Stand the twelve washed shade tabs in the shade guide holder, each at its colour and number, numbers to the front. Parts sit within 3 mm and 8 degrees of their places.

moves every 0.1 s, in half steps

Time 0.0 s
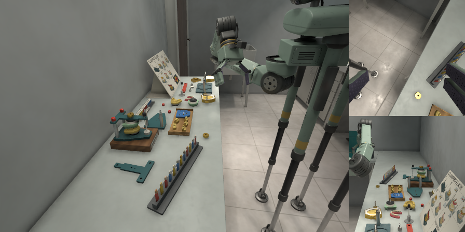C529 R556563421508581442406486468120e565558534

hold
B500502500
B501506500
B502512500
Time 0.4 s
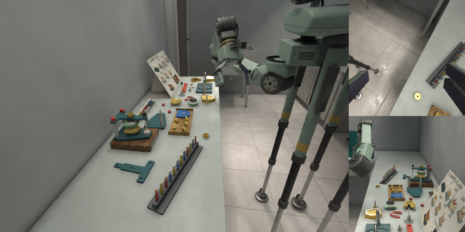C529 R556563419508581442406486468120e565558533

B502518500
B503524499
B503529499
B504534499
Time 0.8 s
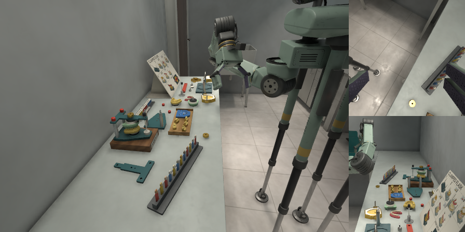C529 R552563410507581442406486469120e562558524

B504538500
B505540500
B505542499
B505542499
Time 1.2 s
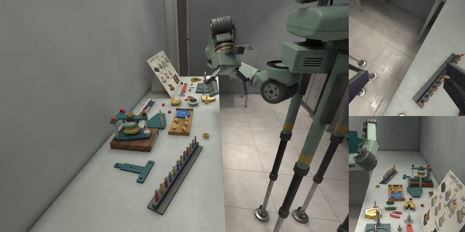C529 R545563393507581442406486469120e555558508

B505541499
B505540499
B505540499
B504537500
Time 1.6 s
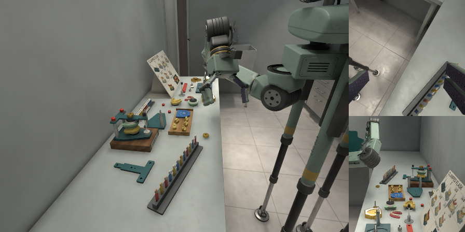C529 R538563377507581442406486469120e549558492

B504533500
B504528500
B503524499
B502518499
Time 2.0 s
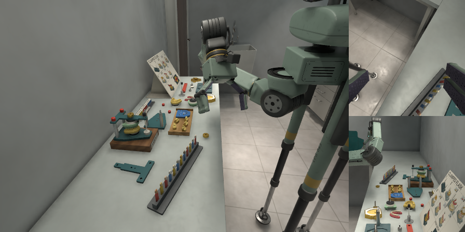C529 R534563366507581442406486469120e544558480

B501512500
B501506500
hold
hold
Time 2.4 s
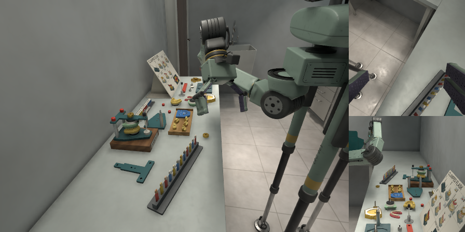C529 R533563364507581442406486469120e543558477

hold
hold
R498500500500500500460
R494500504498504498460
R485500509496512498460
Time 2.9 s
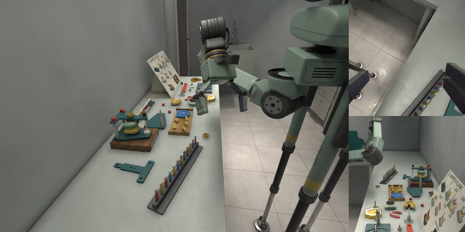C529 R533563365507581441406486470118e543558478

R469502518494522496460
R452506525490532491460
R436522534485542489460
R421542541481552491460
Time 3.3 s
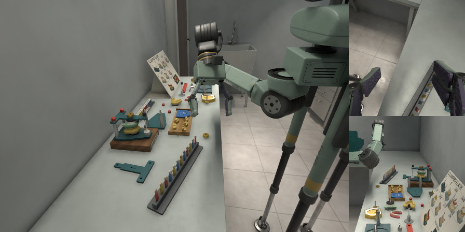C529 R523565370497576435401491493085e551563484

R417566545478558493460
R419584545478558493460
R432588540482548495460
R446580531486538499463
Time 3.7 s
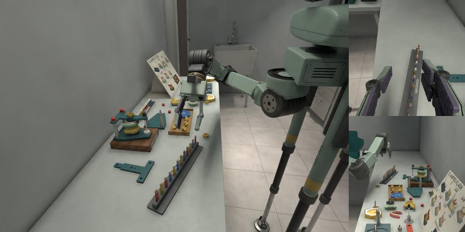C529 R506581379475567430405498532048e566577492

R463560520490526501500
R477538513494518502500
R490516505
R498506502
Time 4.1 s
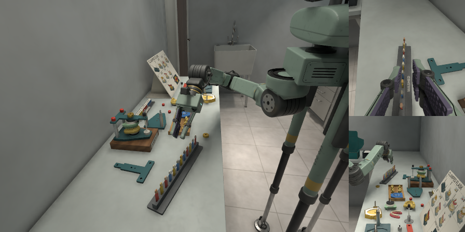C529 R501590382465563430411500545020e572584493

hold
hold
R504504500
R506510500
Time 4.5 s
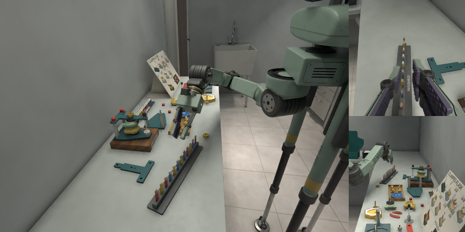C529 R501591382465563431411500545020e572584493

R512524503
R516538505
R516542505
R516542503
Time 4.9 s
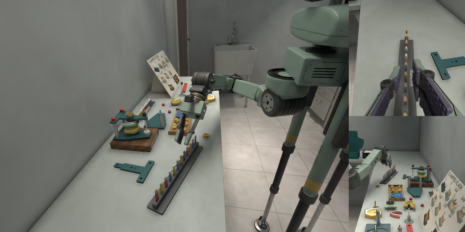C529 R504597383465563430411500545020e577588494

R510538503
R504536502
R500534502
R500536500
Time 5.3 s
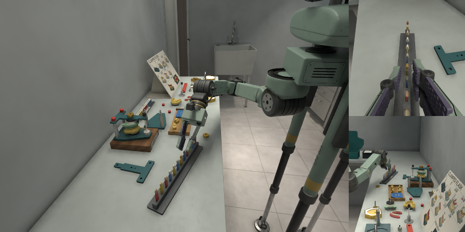C529 R505606383465563431411500545020e580593494

R502530500
R500520500500500500480
R500510500
hold
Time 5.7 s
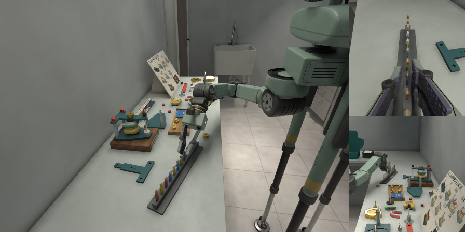C529 R505610383465562430411500545014e582596493

hold
hold
hold
hold
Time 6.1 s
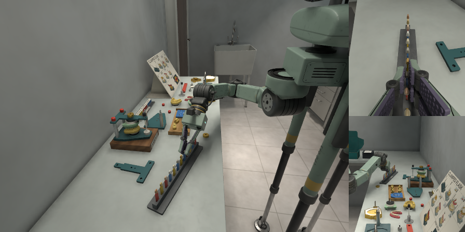C529 R505610383465563430411500545007e582596493

hold
R500498500
R500488500
R500476500
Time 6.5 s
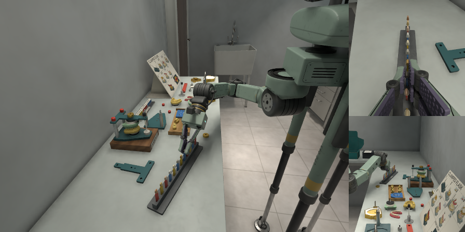C529 R505608383464563431411500545006e581595493

R500454500
R500430500
R500404500
R498388500500500500500
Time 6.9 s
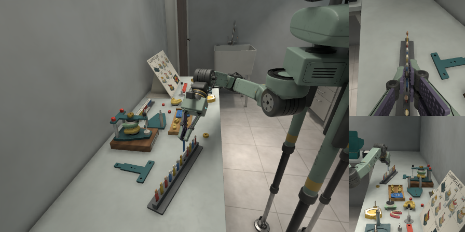C529 R505595383464563431411500546006e577587494

R494386508500504500500
R485390519498508500500
R468410538498516500500
R448430561498526500500
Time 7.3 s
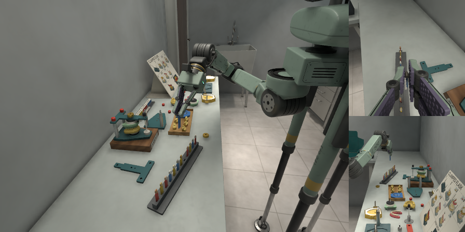C529 R500570389459563434415500553006e574573494

R429458588500540500500
R418480607500548500500
R409492623500556500500
R402498636500564500500
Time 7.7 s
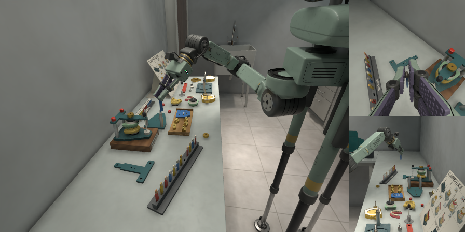C529 R482566412439563453440501580006e582565495

R404502639502568502500
R410502639502570502500
R420500633502568502500
R428500630502568500500
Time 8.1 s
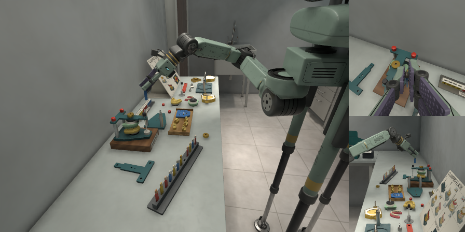C529 R466566438424563483478500598006e586554493

R434500626500568500500
R441502621500568502500
R447500619502568502500e451472481
R455500618502568500500e435496484
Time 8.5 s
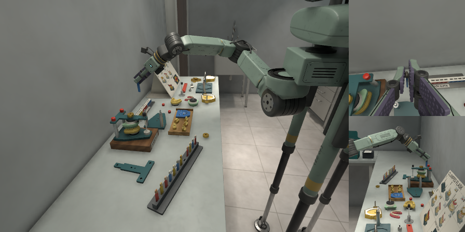C529 R453566464425563520527501596006e579545489

R463502614502568500500e431490478
R469502612502570500500e427496476
R478500605502568500500e423508475
R484504603502566500500
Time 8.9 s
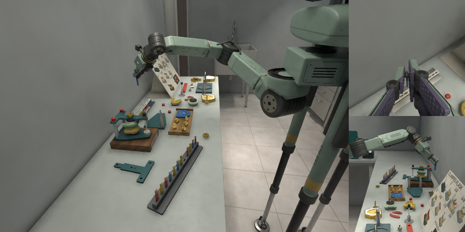C529 R446566490447564556573501568006e564545485

R490504600502566500500
R498500598502568500500
R506504595502568500500
R513512591502566500500
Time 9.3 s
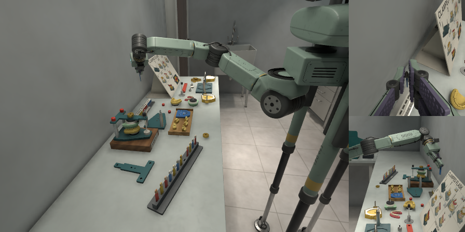C529 R446566509476564573595501531006e548544476

R517528579502560500500
R522546569502554498500
R521568555502542498500
R518584541502534500500
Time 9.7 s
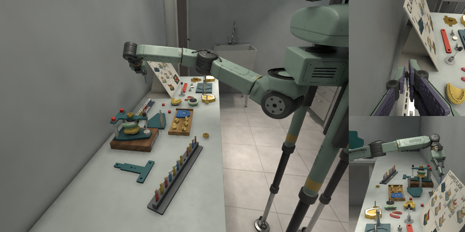C529 R450577525508564577599500489006e535550468

R512598527502524500500
R507596514502512498500
R504586508500506500500
R502570502
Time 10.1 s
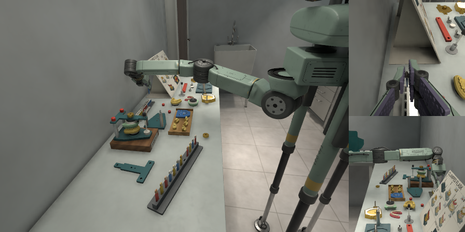C529 R452594528516563576598500480006e532561468

R500546500500500500500
R500528500
hold
R500502498
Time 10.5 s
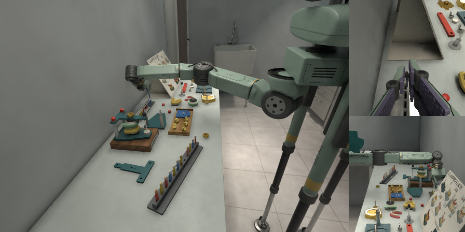C529 R452601528516563576598500480006e532564469

hold
R500500500
hold
hold
R498502500
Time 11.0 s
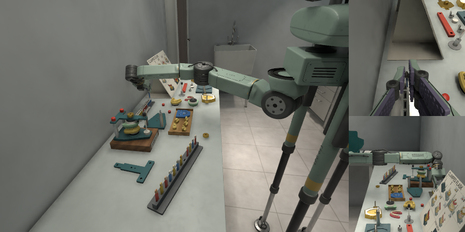C529 R452601528516563576598500480006e532564469

R496506500
R494510500
R494512502
R496512502
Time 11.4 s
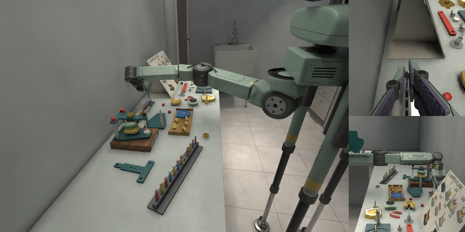C529 R451603528516563576598500480006e531565468

R498510502
R500510500
R500512500
R500512500
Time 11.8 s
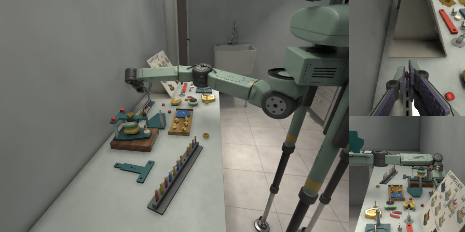C529 R451605528515563576598500480006e530566468

R500512500
R500510500
R500512500
R500510500
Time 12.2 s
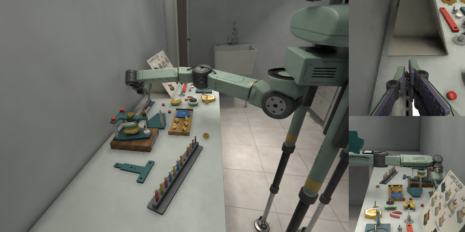C529 R451608528516563576598500480006e530568468

hold
hold
hold
R500500500500500500514
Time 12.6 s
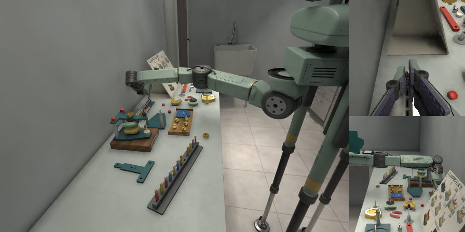C529 R451609528516563576598500480006e530568468

hold
hold
hold
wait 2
R500496500
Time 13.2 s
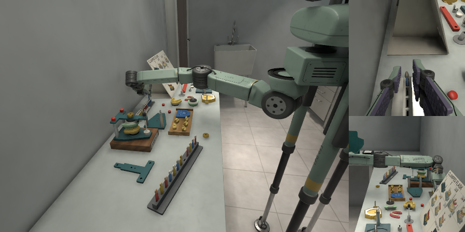C529 R451609528516563576598500480021e530568468

R500484500
R500466500
R500442498500498500500
R498420492500496500500
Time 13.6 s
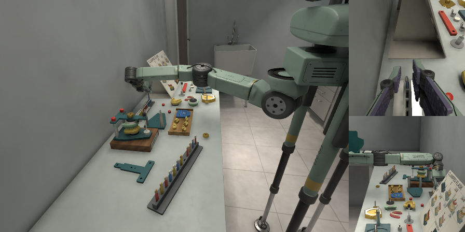C529 R451602528515563576598500481021e531564467

R497404482500490500500
R496400470500480500500
R495408454500470500500
R492430437500462500500
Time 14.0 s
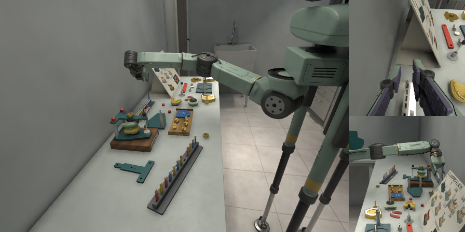C529 R450581522504563578600500494021e537553471

R491458419500452500500
R496478406500444500500
R500492398500440500500
R504500392498438498500
